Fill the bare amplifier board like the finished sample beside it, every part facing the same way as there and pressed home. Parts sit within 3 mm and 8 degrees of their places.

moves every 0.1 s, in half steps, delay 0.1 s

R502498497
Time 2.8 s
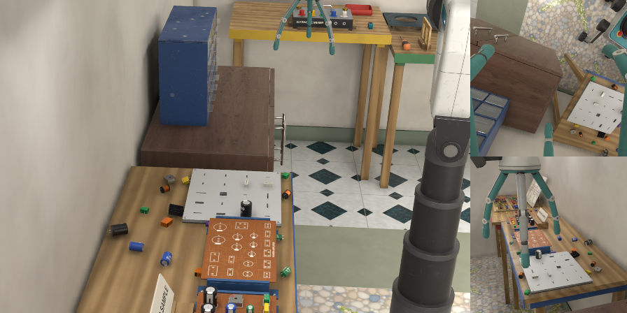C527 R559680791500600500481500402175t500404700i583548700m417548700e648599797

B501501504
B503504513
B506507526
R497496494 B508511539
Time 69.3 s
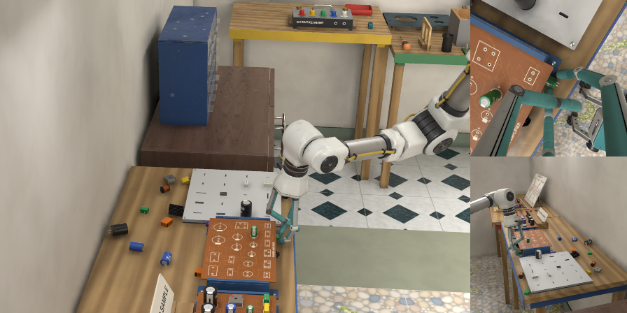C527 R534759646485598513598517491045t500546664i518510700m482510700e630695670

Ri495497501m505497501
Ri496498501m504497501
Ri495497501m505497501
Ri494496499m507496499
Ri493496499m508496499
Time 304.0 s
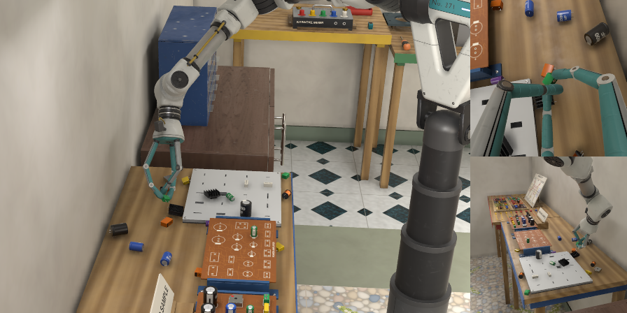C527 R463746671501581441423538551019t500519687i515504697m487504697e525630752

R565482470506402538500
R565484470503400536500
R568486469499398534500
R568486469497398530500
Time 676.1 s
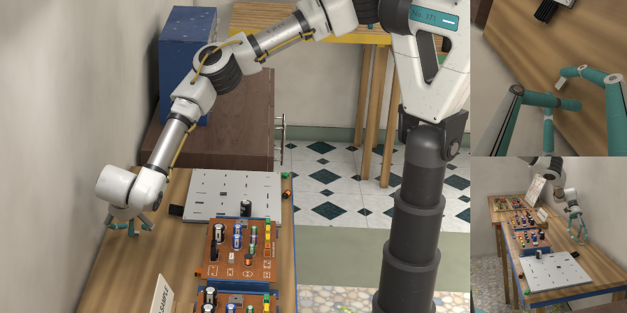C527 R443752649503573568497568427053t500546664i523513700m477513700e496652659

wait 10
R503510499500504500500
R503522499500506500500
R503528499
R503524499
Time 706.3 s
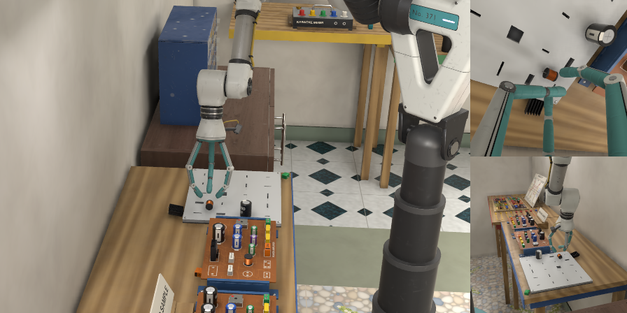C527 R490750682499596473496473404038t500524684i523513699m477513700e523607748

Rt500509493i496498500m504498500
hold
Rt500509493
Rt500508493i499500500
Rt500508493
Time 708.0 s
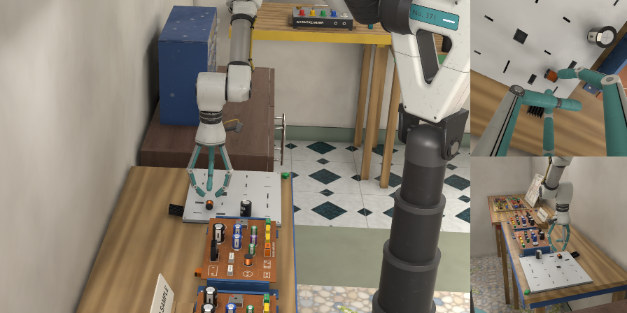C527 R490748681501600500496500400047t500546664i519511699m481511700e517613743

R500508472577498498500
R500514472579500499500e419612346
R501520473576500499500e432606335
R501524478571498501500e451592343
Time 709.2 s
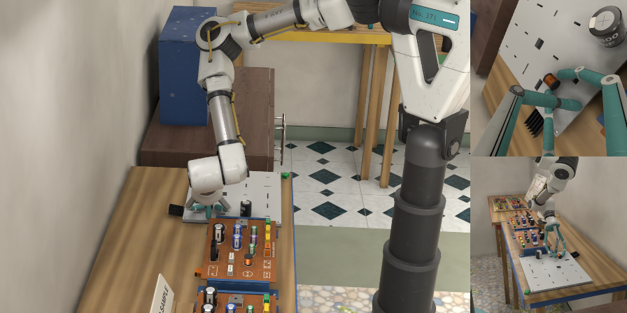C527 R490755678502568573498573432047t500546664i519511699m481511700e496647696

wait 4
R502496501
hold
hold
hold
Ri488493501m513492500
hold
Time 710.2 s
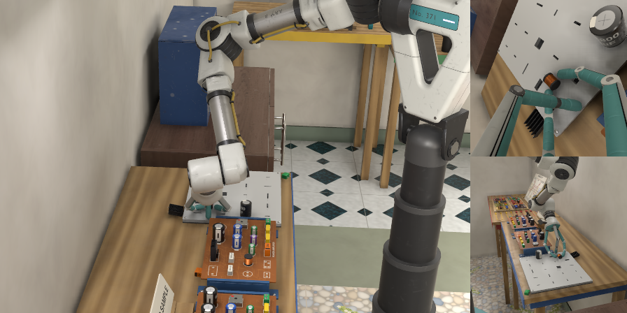C527 R490755678502568573498573432047t500546664i519511699m481511700e496647696

Ri489493500m511494500
Ri483492496m516494497
Ri481492495m519494495
Ri482495495
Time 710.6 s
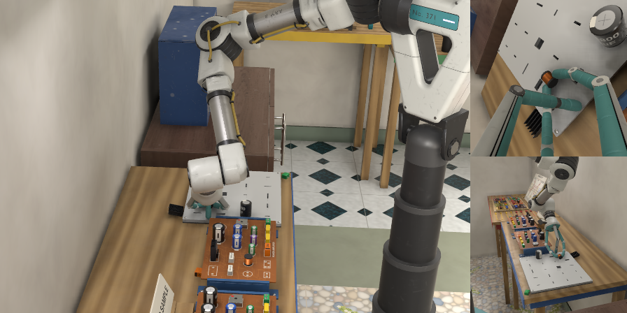C527 R490755678502568573498573432037t500546664i514504702m486503702e496647696

Ri482498495m519498495
hold
hold
R503476495
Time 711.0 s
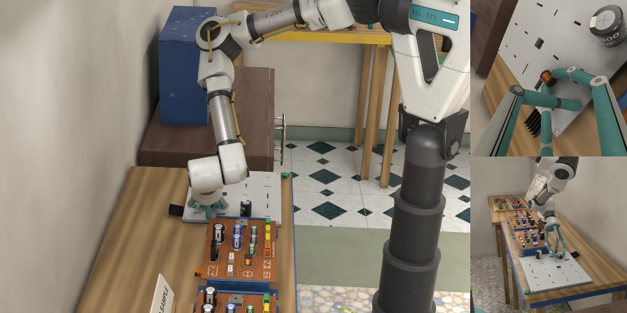C527 R490755678502568573498573432037t500546664i514504702m487502702e496647696

R505452487497500501500
R511428472483498497500
R517416457468498491500
R522412441454496488500
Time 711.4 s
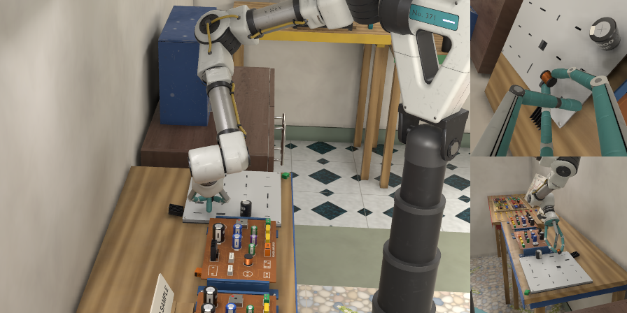C527 R491747675502572569499569428037t500546664i514504702m487502702e496644699

R527414428443494486500
R530422414438492488500
R532432408436492487500
R533444401433492488500
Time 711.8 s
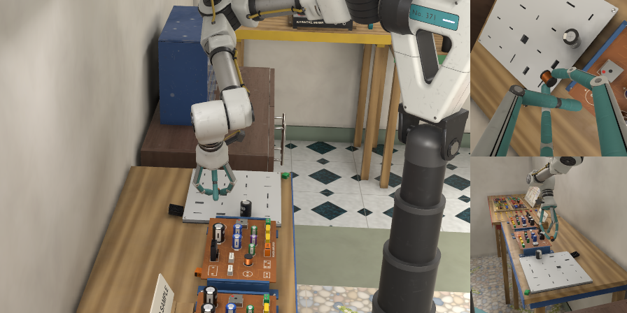C527 R495735661506590542507542409037t500546664i514504702m487502702e497633712

R534454400433492488500
R535464398432492489500
R536472396434492490500
R537482394433492492500
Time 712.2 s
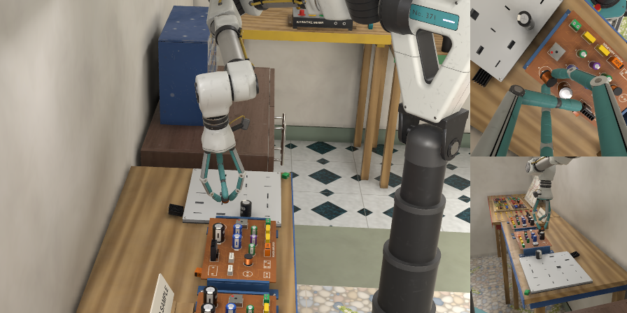C527 R500728641511599505513504401037t500546664i514504702m487502702e501626722

R537492394432492494500
R536504396432492494500
R536514396431492496500
R533532397432492498500
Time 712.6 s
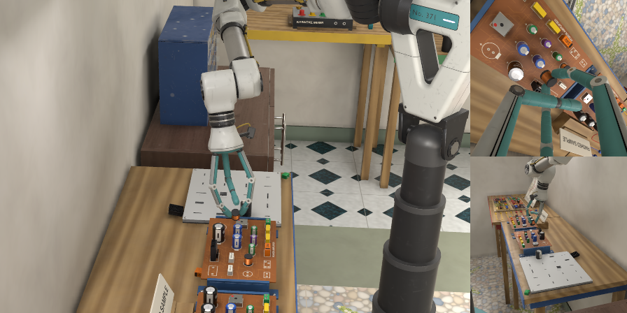C527 R507727620516593468517465408037t500546664i514504702m487502702e504624727

R534546400435492498500e498536487
R529562416450494499500e492550473
R527572432466496499500e491560463
R520574456e495558465
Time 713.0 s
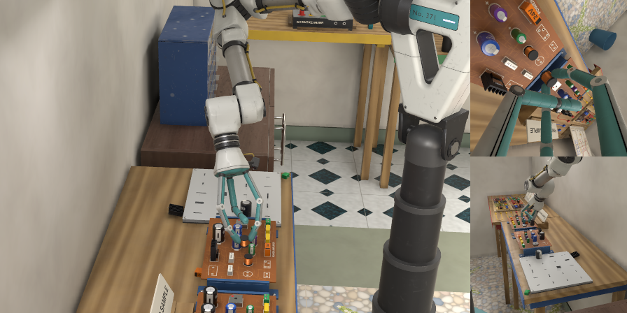C527 R511734602519577439520436426037t500546664i514504702m487502702e504630725

R514566476491500500500e499548474
R509542489e501528487
R506520497e501512494
hold
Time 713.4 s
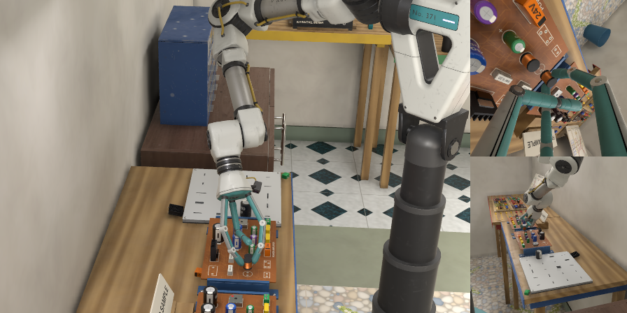C527 R513744597520573435520432430037t500546664i514504702m487502702e504639720

hold
hold
hold
R507504499503502506500
R509506500505504512500
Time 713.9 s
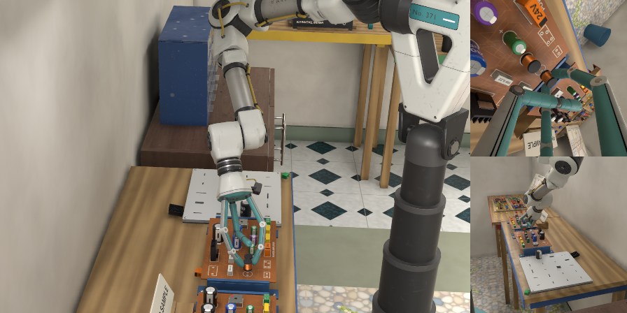C527 R513745597520573435520432430037t500546664i514504702m487502702e504640720

R509508500505504512500
hold
R503504499
R503504499499500502500
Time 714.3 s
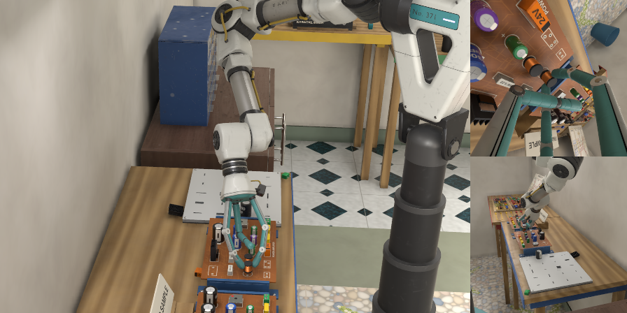C527 R513746598514576436523435428037t500546664i514504702m487502702e506643721

R504506500
R503506502
R503506502
hold
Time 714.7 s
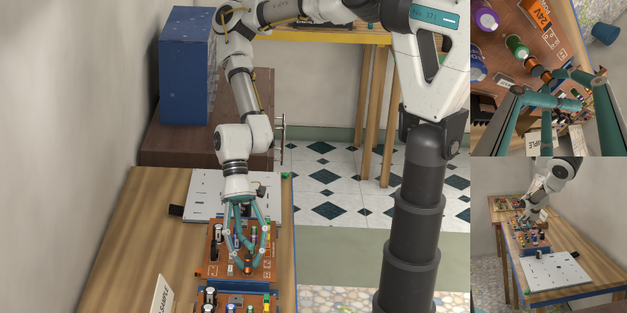C527 R513747597514575436523435428037t500546664i514504703m487503702e506643721

hold
R503496499
R504490498
R504488498
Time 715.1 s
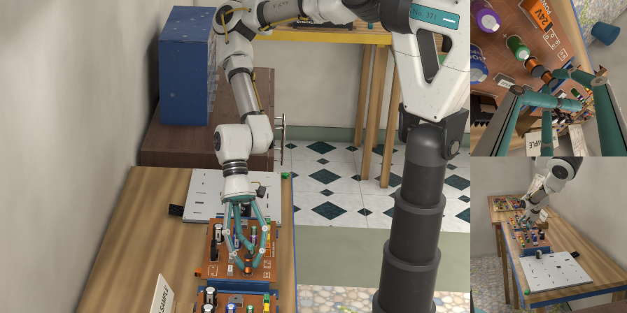C527 R513747598514575436523434428037t500546664i514505703m487503702e506643721

R505490498
hold
hold
hold
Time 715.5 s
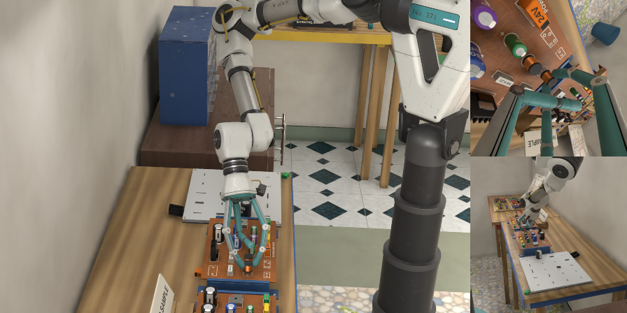C527 R513746597514576436523435428037t500546664i514504703m487503703e506643721

R505500498501506498500
R505500498502512497500
R505502498501512498500
R504502500
R503504499
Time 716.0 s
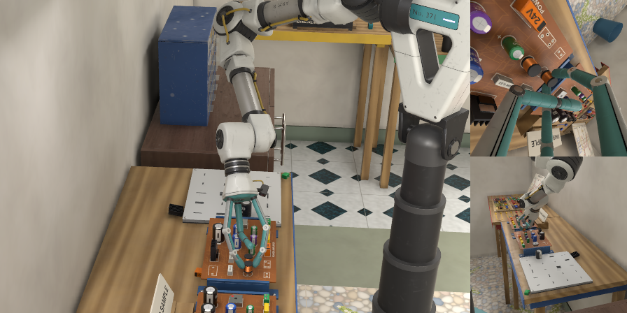C527 R514746597512576436519435426037t500546664i514504703m487503703e507644722

R502504501
R502506501
R502506504
hold
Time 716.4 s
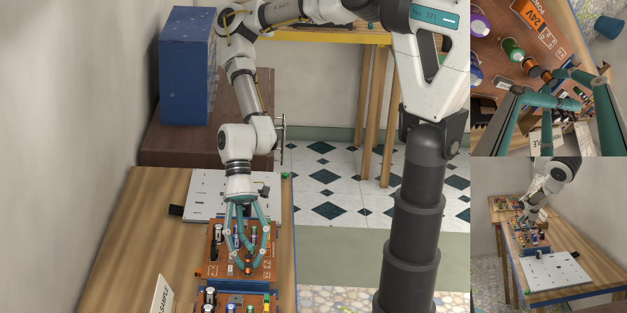C527 R513747597511576436518435426037t500546664i514505703m487503703e508645722

hold
hold
R502506504
R502508504
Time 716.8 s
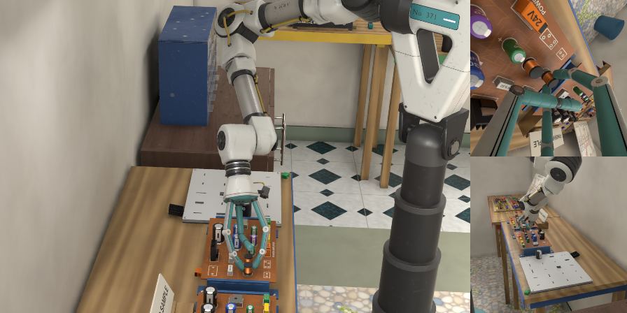C527 R513747597511576435518435426037t500546664i514506703m487504703e508645722

R502508504
hold
hold
R503496502
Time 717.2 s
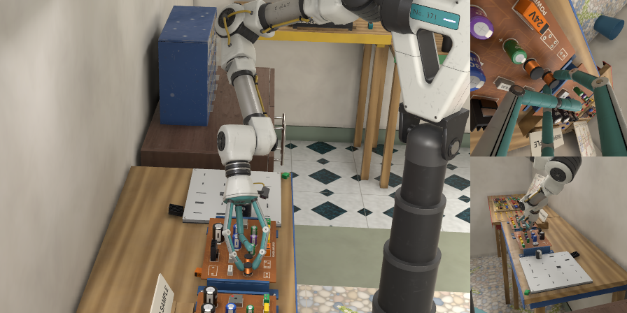C527 R513747597511575435518434427038t500546664i514507703m486505703e508646722

R504486498
R504484498
hold
hold
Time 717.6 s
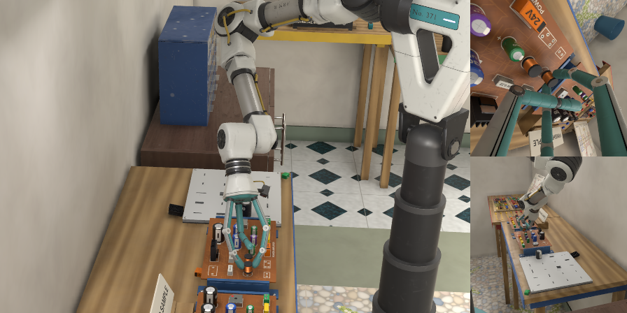C527 R513746597511576436518435426037t500546664i514506703m487503703e508645722

hold
hold
R506500501501506503500
R505502503501512507500
hold
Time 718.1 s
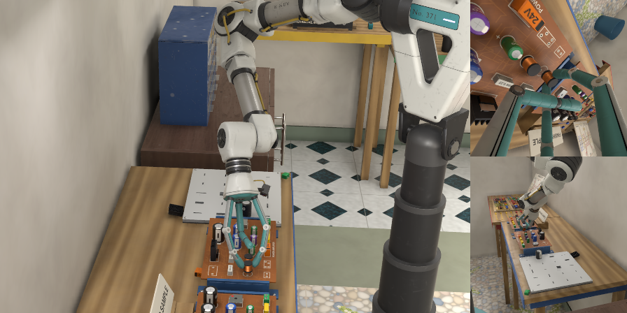C527 R513746597510576436518435426037t500546664i514506703m487503703e508645723

R503502502
R503502499
R503504499
R502504501
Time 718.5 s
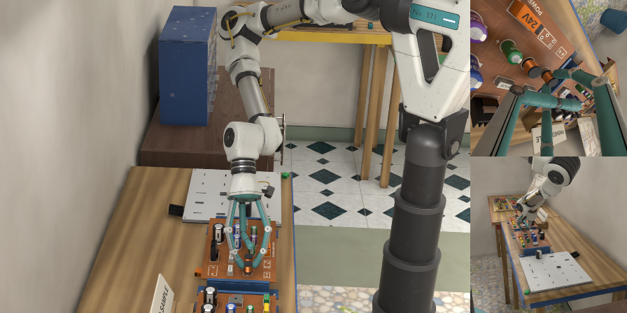C527 R513746598505576436516436425037t500546664i514506703m487503703e510648724

R502506504
hold
hold
hold
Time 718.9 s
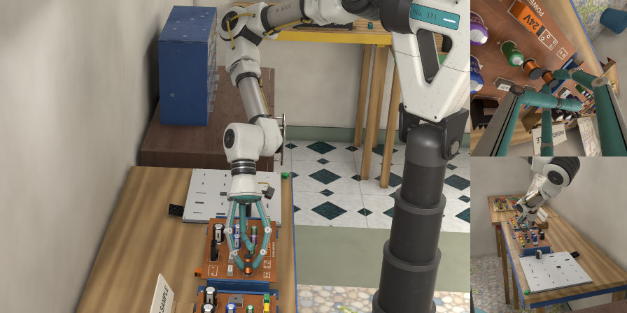C527 R513747598505576435516435425037t500546664i514507703m487503703e511648724

R499502502502492501500
R497502501502484501500
R496502500502478501500
R496502500500476500500
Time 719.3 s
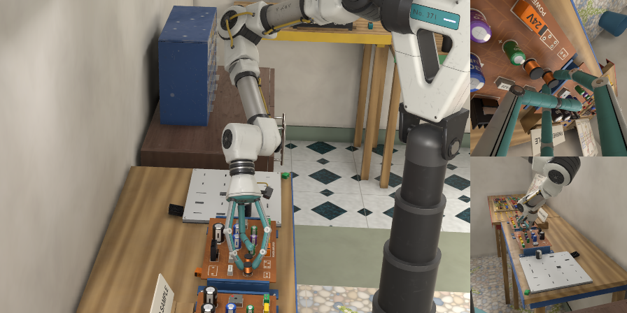C527 R513747598507576436519435426037t500546664i514508703m487503703e509647723

R497502501500482500500
hold
hold
hold
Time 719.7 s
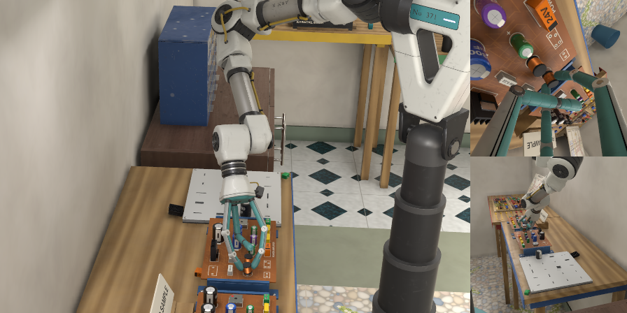C527 R513747598514576436527435429037t500546664i513509703m487502703e506643721

hold
R504492500
R507484499
R505482498502500501500
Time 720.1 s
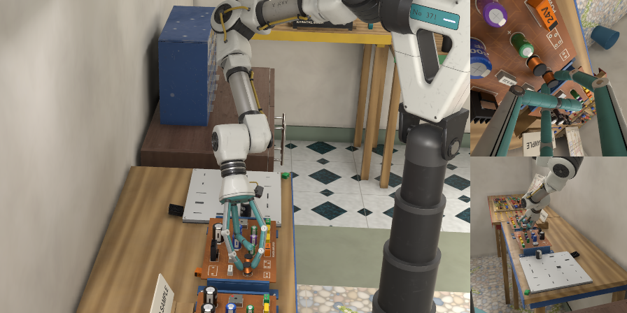C527 R513747598515576437527435429037t500546664i513508703m487501703e505642720

hold
hold
hold
hold
R502478504
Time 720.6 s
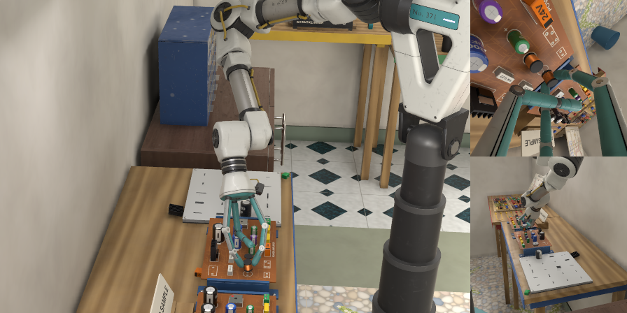C527 R513745598515576437527436428037t500546664i514508703m487501702e505642721

R501456510502500501500
R495436525514500503500
R490428542528500507500
R477432561541500512500
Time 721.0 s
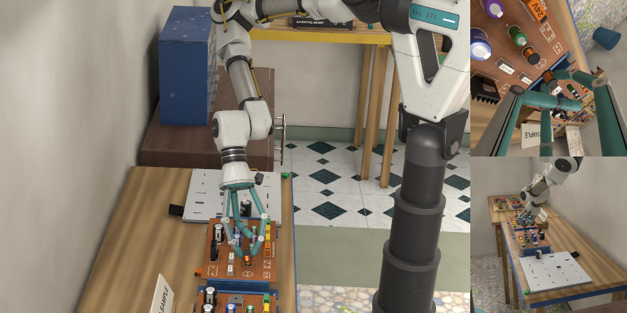C527 R512738600514579440528439426037t500546664i514508703m487501702e505637723

R466442573551500515500
R454456582556500515500
R447466585557500516500e485470487
R450478591559500517500
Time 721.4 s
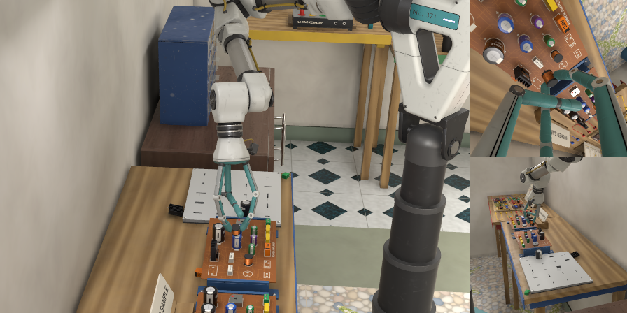C527 R505730614506594465531465412037t500546664i514507703m487501702e504629725

R456488597559500517500
R467498603559502517500
R477506606557502516500
R488514610557502516500
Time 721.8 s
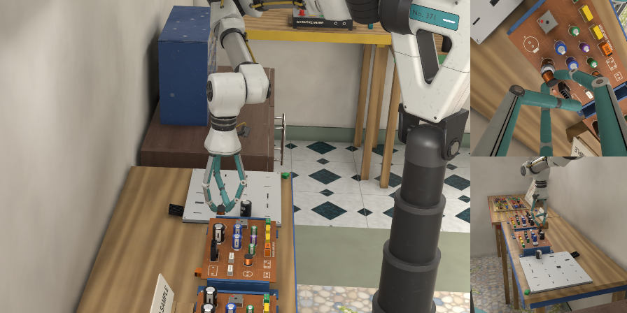C527 R497729634497600498533499406037t500546664i514508703m487501702e501627722

R497522611556502515500
R503530612555502517500
R502538609555500517500
R495548603555500517500
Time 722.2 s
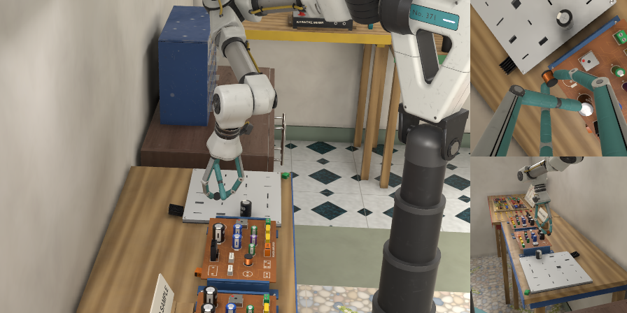C527 R495733655488595530530532410037t500546664i514508703m487501702e500630718

R486558593555500517500
R483564578551500515500e490554444
R486566561543500513500
R490562542529500510500
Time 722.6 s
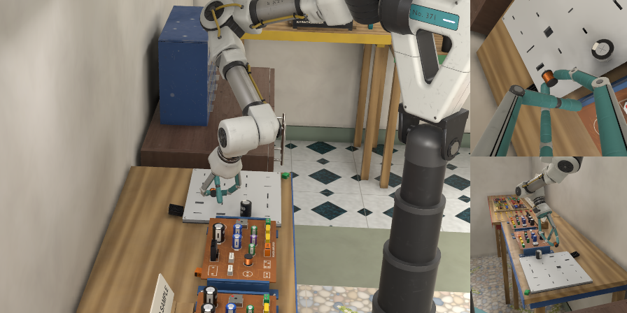C527 R492743672480579557526561425037t500546664i514508703m487501702e499639711

R496554528
R501536514
hold
R503504502
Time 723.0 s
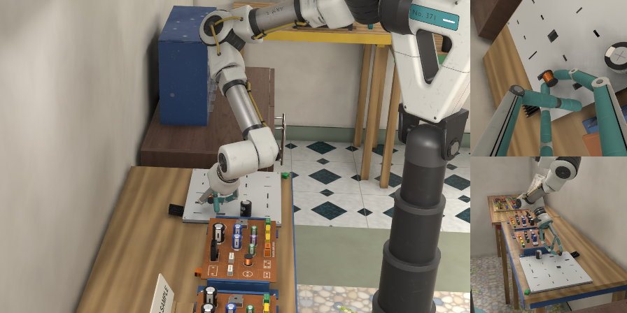C527 R491751677478573565524568431037t500546664i514508703m487501702e499645705

hold
hold
R501502498497502501500
R500508496497504501500
R500512496
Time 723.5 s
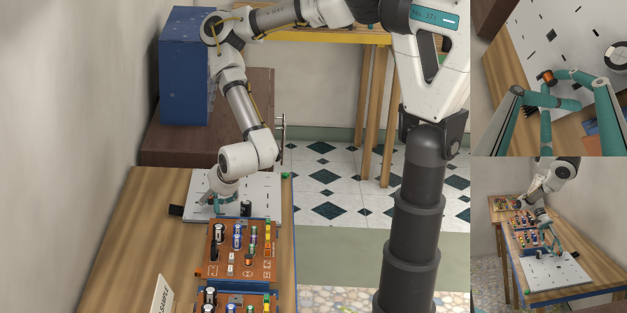C527 R491752677478573564524568431037t500546664i514508703m487501702e499646705

R502512497
R503508499
hold
hold
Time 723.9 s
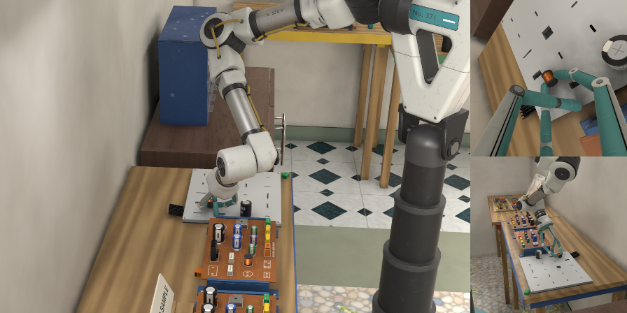C527 R490754677479574564523568430037t500546664i514508703m487501702e499647704

hold
Rt500488512i505503500m491505500
Rt500481517i509505500m487508500
Rt500481516i512507500m488507499
Rt500489509i506503499m492506499
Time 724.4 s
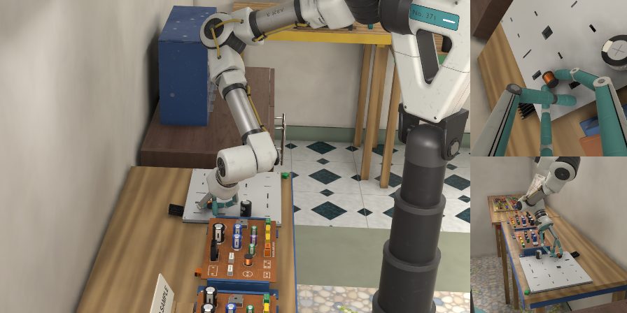C527 R490754677479574564523567430036t500535675i517510703m481505702e499647704

Ri499499498m502503499
Ri495498498m505502499
Ri496498498
Rm503500499
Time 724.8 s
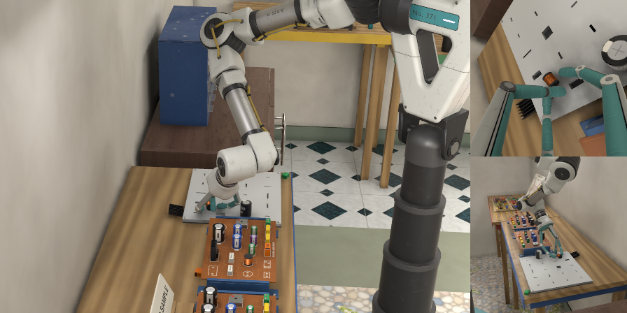C527 R490754677479574564523567430036t500524684i521512701m478511701e499647704

hold
hold
R502488501503504502500
R500480500506508501500
R498484499512514502500
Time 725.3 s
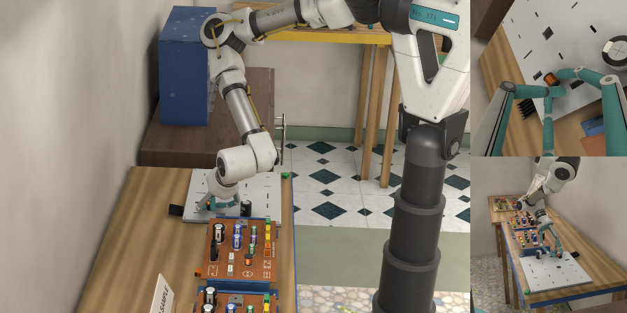C527 R490753677479573565522568430032t500524684i519511700m480511700e499647704

R497496498514518503500
R498510499512514502500
R501518498
R502516501
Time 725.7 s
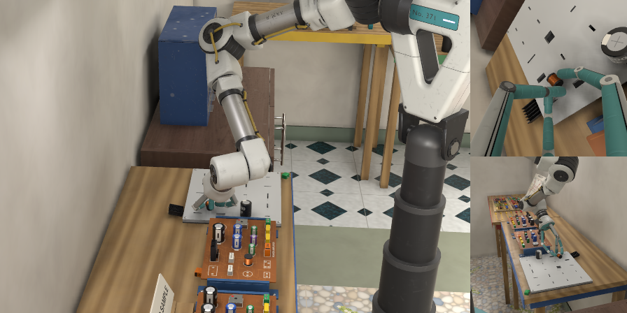C527 R490753677484568572515573434032t500524684i519511700m480511700e498649700

R503510499
hold
hold
hold
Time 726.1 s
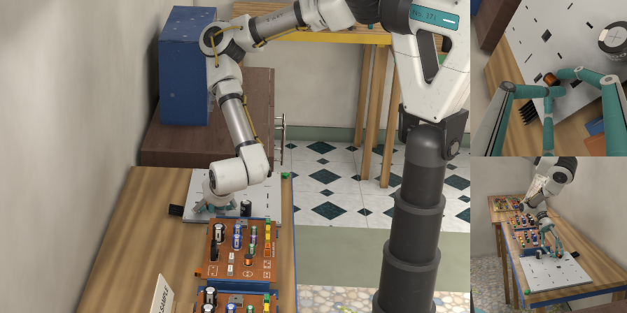C527 R490755677484568572515574434032t500524684i519511700m480511700e498650698

R503498502i489494500m510495499
Ri487492500m514493499
hold
Ri485493497m515494499
Ri480494495m518495497
